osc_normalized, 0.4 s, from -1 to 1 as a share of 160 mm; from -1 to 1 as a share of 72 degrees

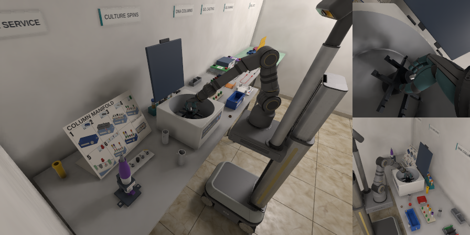R 447 202 899, -1 0 -100, 99 -16 -1, 46, tips 13 10 105, 18 68 105, 3 69 105. Base. Camera 23 1004 1517, 44 -67 -60, -81 -58 5

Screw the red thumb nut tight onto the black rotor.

[-0.004, -0.017, 0.212, -0.001, 0.000, 0.031, -0.14, 0.000, 0.000, 0.000, 0.000, 0.000, 0.000, 0.000, 0.000, 0.000, 0.000, 0.000, 0.000]
